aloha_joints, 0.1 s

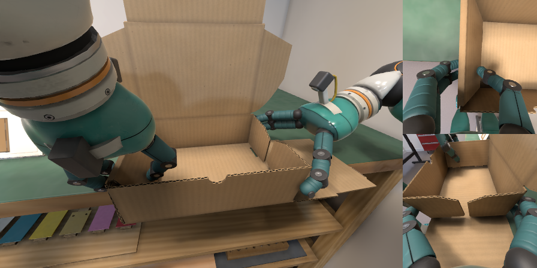R joints 22 31 5 101 -87 92 -156, 408 -166 887, 2 89 -46, 100 -2 0, 126, tips 0 -97 130, 12 82 140, -12 82 141. L joints 75 39 -70 131 -131 100 10, 371 48 892, 41 -2 -91, -3 -100 1, 28, tips 0 21 145, 12 -23 147, -12 -23 147. Torso joints 474. Base. Head -9 30. Camera 197 -15 1051, 85 -14 -50, -16 -99 0
[1.301, 0.673, -1.230, 2.285, -2.291, 1.752, 0.169, 0.22, 0.000, 0.021, 0.145, 0.012, -0.023, 0.147, -0.012, -0.023, 0.147, 0.385, 0.537, 0.079, 1.761, -1.519, 1.610, -2.718, 1.00, 0.000, -0.097, 0.130, 0.012, 0.082, 0.140, -0.012, 0.082, 0.141, 0.474, 0.000, 0.000, 0.000, -0.165, 0.522]

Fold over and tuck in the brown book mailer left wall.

[1.297, 0.674, -1.231, 2.283, -2.289, 1.747, 0.166, 0.20, 0.000, 0.021, 0.145, 0.012, -0.022, 0.146, -0.012, -0.021, 0.147, 0.385, 0.537, 0.079, 1.760, -1.518, 1.610, -2.718, 1.00, 0.000, -0.095, 0.132, 0.012, 0.080, 0.141, -0.012, 0.081, 0.141, 0.474, 0.000, 0.000, 0.000, -0.163, 0.521]
